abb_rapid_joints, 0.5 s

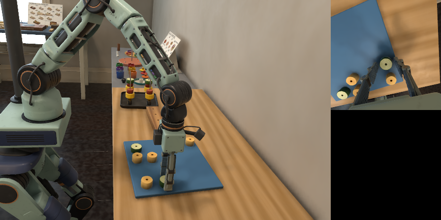R joints 20 36 -21 99 17 48 -48, 446 -296 41, 0 0 -100, 0 -100 0, 57. Torso joints 344. Base. Camera 278 -940 578, 20 89 -42, 98 -17 9
MoveAbsJ [19.5,36.2,-21.1,98.9,16.5,48.0,-47.9], vmax, fine, tool0;
g_MoveTo 56.5;
Set_torso [344.3];
Set_base [0.0,0.0,0.0];

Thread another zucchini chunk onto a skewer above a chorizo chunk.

MoveAbsJ [19.6,36.3,-21.1,98.8,16.6,47.8,-47.9], vmax, fine, tool0;
g_MoveTo 34.5;
Set_base [0.0,-0.1,0.0];
